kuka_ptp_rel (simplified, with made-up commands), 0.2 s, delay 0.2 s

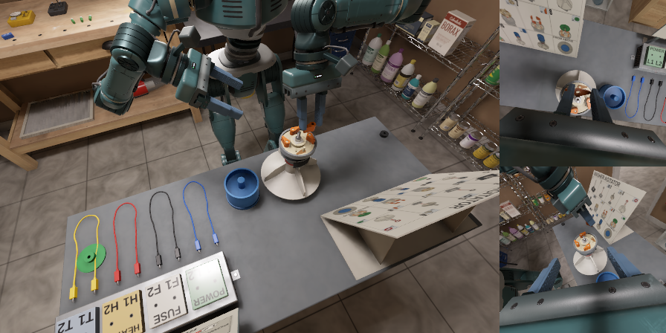R joints 28 45 -6 126 -88 82 -21, 408 -152 352, 27 78 -56, 94 -33 0, 88. L joints 89 16 -82 98 -112 93 78, 492 -3 300, 37 -2 -93, -4 -100 1, 29. Torso joints 440. Base. Camera 792 -253 676, -53 17 -83, 35 94 -3

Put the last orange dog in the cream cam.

R: PTP_REL {A1 0.13, A2 0.00, A3 0.14, A4 -0.14, A5 0.18, A6 0.14, A7 -0.02}
L: PTP_REL {A1 -1.52, A2 -0.22, A3 -1.10, A4 -0.36, A5 -1.59, A6 -1.02, A7 -0.05}
L: GRIP(25.9)
SET_torso({t1 -1.3})
